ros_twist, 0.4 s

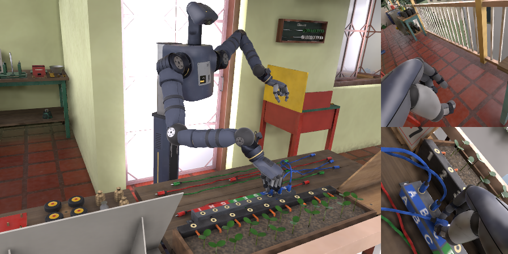R 649 -361 50, 7 6 -100, 100 2 7, 3, tips 16 33 124, 16 57 126, 7 44 65, -10 41 57, -22 41 52. L 419 414 212, 36 -15 -92, -74 -65 -18, 15, tips 15 -26 124, 15 -68 125, 7 -44 74, -10 -40 66, -22 -39 60. Base. Camera 918 -1349 611, -51 80 -32, 83 55 4

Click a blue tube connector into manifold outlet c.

right_twist: {linear: {x: -0.048, y: -0.069, z: 0.002}, angular: {x: 0.00, y: -0.02, z: 0.42}}
right_gripper: {position: 0.000}
right_thumb: {thumb_x: 0.000, thumb_y: 0.000, thumb_z: 0.000}
right_index: {index_x: 0.000, index_y: 0.000, index_z: 0.000}
right_middle: {middle_x: 0.000, middle_y: 0.003, middle_z: -0.001}
right_ring: {ring_x: 0.001, ring_y: 0.004, ring_z: -0.001}
right_little: {little_x: 0.000, little_y: 0.000, little_z: 0.000}
left_twist: {linear: {x: 0.000, y: 0.000, z: 0.000}, angular: {x: 0.00, y: 0.00, z: 0.00}}
left_gripper: {position: 0.015}
left_thumb: {thumb_x: 0.000, thumb_y: 0.000, thumb_z: 0.000}
left_index: {index_x: 0.000, index_y: 0.000, index_z: 0.000}
left_middle: {middle_x: 0.000, middle_y: 0.000, middle_z: 0.000}
left_ring: {ring_x: 0.000, ring_y: 0.000, ring_z: 0.000}
left_little: {little_x: 0.000, little_y: 0.000, little_z: 0.000}
cmd_vel: {linear: {x: 0.000, y: 0.000}, angular: {z: 0.000}}
